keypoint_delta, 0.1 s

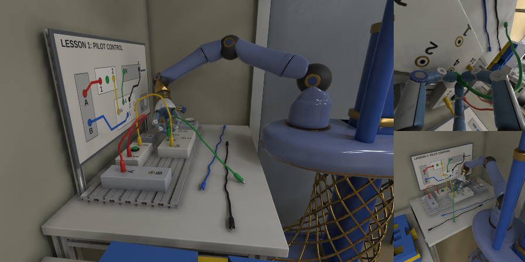R -113 289 826, 18 75 -64, 4 -66 -75, 12, tips 0 -14 132, 12 5 132, -12 7 132. Base. Camera 378, 0 32 95, 100 1 0

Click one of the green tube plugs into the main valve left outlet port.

R498504496500492492499508510t500500500i485499490m513495490 B500500500
